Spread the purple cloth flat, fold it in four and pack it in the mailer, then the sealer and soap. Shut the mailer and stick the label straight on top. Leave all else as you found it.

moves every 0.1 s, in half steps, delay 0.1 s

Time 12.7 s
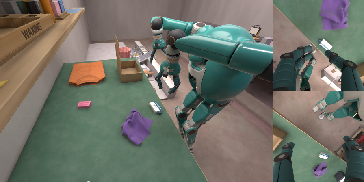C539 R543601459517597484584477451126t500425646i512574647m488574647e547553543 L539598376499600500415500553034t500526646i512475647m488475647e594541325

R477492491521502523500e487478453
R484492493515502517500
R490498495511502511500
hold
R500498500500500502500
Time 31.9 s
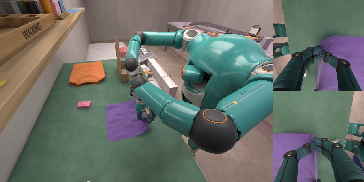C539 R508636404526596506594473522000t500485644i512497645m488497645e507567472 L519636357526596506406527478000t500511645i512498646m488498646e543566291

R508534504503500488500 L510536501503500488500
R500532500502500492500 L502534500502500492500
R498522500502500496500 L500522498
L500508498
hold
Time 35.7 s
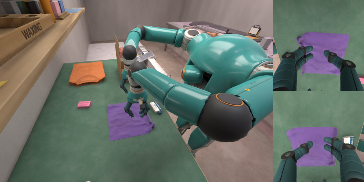C539 R492623400499600500597501523028t500477646i512522647m488522646e507558472 L504623353500600500403500477027t500523646i512478647m488478647e543554290

R528584502e502544500 L526584507
R528568504 L528568504
R528552506 L528552502
R527530509 L530530502
R531518512 L534518502
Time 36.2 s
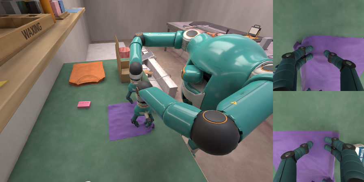C539 R500644400499600500597500523028t500477646i512522647m488522646e507569472 L511644354500600500403500477028t500523646i512478647m488478647e543565290

R533508516 L536508500
R535504516500500498500 L538502498
R535500516 L538500498
R533498516 L538500500
R533500514 L536500500
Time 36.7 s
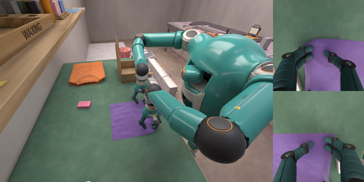C539 R509647404500600500597500523028t500477646i512522646m488522646e509570476 L521646354500600500403500477028t500523646i512478647m488478647e546567287

R531502512 L534500498
R519500509 L522502499
R506500504
hold
L500500500i500499500
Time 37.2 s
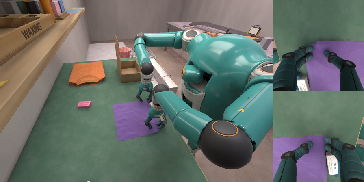C539 R515647407500600500597500523028t500477646i512522646m488522646e510571479 L528646354500600500403500477027t500523646i512479647m488479646e547567285

hold
R500498500 L502500500
R508494502 L518494499
R516490505 L532490496i500498500m500499500e506486492
R514494503 L530492496i500499500
R508504502 L520500499
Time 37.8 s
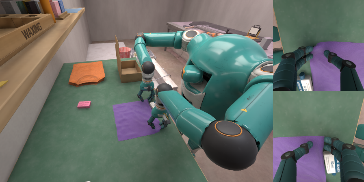C539 R518645407500600500597500523028t500477646i512522646m488522646e510570479 L532645353500600500403500477027t500523646i512478646m488478646e548566284

R504510500 L510510501
R502512500 L502514500
R500508500 L500510500
hold
L500502500t500501500
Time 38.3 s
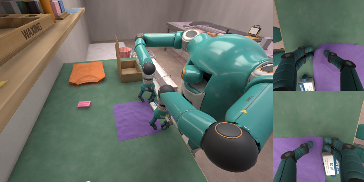C539 R518647407500600500597500523028t500477645i512522646m488522646e510571479 L534647353500600500403500477028t500522646i512478646m488478646e548567283

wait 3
L500504500t500501500
hold
hold
Rt500505500i500496500m500496500 Lt500496500i500504500m500504500
hold
Ri500495500m500496500
Rt500506500i500495500m500496500 Lt500495500i500504500m500505500
Ri500495500m500496500 L500504500500500500500t500495500i500504500
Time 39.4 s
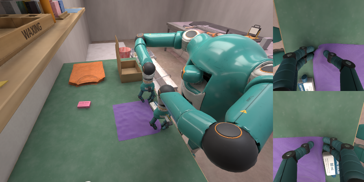C539 R518647407499600500597501523021t500479646i512518646m488518646e510571479 L534647353500600500403500477023t500521646i512481646m488480646e548567283

Rt500501499i500495500m500496500 Lt500495500i500504500m500505500
Rt500500499i500495500m500495500 Lt500494500i500504500m500505500
Ri500495500 Li500504500m500505500
Ri500495500m500495500 Lt500493499i500504500m500505500
Ri500495500m500495500 Lt500493499i500504500m500505500
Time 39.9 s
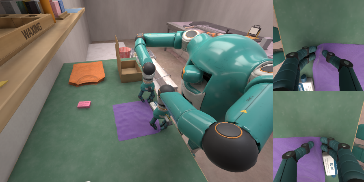C539 R518647407500600500597500523016t500479646i512512647m488512646e510571479 L533646353499600500403499477014t500518647i512487646m488487647e548567283

Rt500501500i500494500m500495500 Lt500492499i500504500m500505500
Ri500494500m500495500 Li500505500m500505500
R498504500i500494500m500495500 Lt500493499i500505500m500505500
Ri500493499m500495500 Lt500493499i500505500m500505500
Ri500493499m500495500 Lt500493499i500505500m500505500
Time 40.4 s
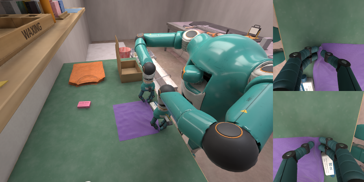C539 R519647407500600500597500523010t500480646i512509648m488505647e510571479 L533646353499600500403499477003t500513647i512493647m488494647e548567283

Ri500492499m500495500 Lt500492499i500505500m500506500
Li500505500
Rt500506498i500493497m500496498 Lt500493497i500503499m500504498
Rt500512496i500488495m500492496 Lt500486494i500508496m500509495
Rt500516494i500485492m500490494 Lt500481491i500512494m500514493
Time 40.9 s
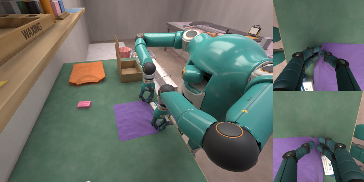C539 R519647407500600500597500523003t500482645i512505647m488500646e510571479 L533646353499600500403499477000t500512647i512497647m488496648e548566283

L506506500t500479490i500513494m500515493
Rm500490495
R498500500t500511496i500491496 L504504500
Re498492498
hold
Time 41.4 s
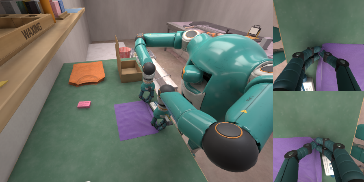C539 R518647407500600500597500523000t500487644i512500645m488498645e510571479 L533646353499600500403499477000t500511647i512498647m488498647e548567283

L504502500
hold
hold
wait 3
R498488500 L500490500
R496476500 L498478498
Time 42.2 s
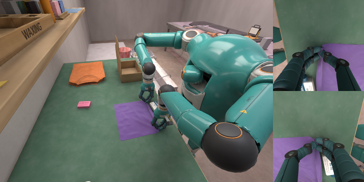C539 R518647407500600500597500523000t500487644i512500645m488498645e509570479 L534646353500600500403500477000t500511647i512498647m488497647e548567283

R486466497 L486466495
R473462491500500502500 L474462493498500502500
R459460488498500508500 L459460490498500506500
R449458487497500514500 L451458487497500512500
R441458485493500520500 L445456485493500520500
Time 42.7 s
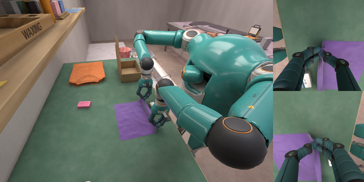C539 R513638406497600499597503523000t500487644i512500645m488498645e509565479 L528638352498600500403498477000t500510646i512498647m488497647e548561282

R437460483491500527500 L441460483492500529500
R435474482492500529500 L439474483492500531500e502478502
R435492482492500531500 L437490483492500531500e498488504
R437512481492500531500 L437510483492500531500e496506504
R439528483492502529500 L441528485494500528500e494524504
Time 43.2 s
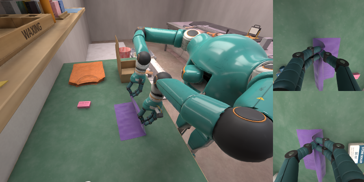C539 R495629401473596493594528522000t500487644i512500645m488498645e509560479 L511629348473596493406472478000t500510646i512498647m488497647e549555283

R445532485493500526500 L447534487493500526500e494528504
R455538486493500522500 L457538488493500522500
R465536490495500516500 L467536490495500516500
R476536493497500512500e498522492 L476534493497500512500
R480532495497500510500 L482532495499500510500
